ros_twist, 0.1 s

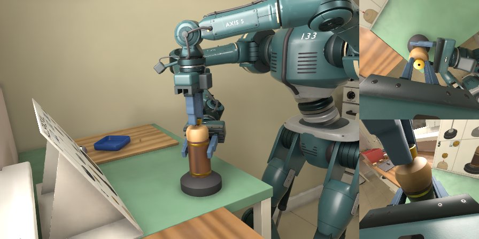R 559 54 958, 75 61 -27, 63 -77 -1, 56. L 547 42 1045, 0 -1 -100, -88 -47 1, 27. Base. Camera 966 655 1247, -50 -83 -26, -84 53 -9

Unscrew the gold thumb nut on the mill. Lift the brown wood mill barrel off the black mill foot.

right_twist: {linear: {x: 0.000, y: 0.000, z: 0.000}, angular: {x: 0.00, y: 0.00, z: 0.00}}
right_gripper: {position: 0.040}
left_twist: {linear: {x: 0.000, y: 0.000, z: 0.000}, angular: {x: 0.00, y: 0.00, z: 0.00}}
left_gripper: {position: 0.042}
cmd_vel: {linear: {x: 0.000, y: 0.000}, angular: {z: 0.00}}
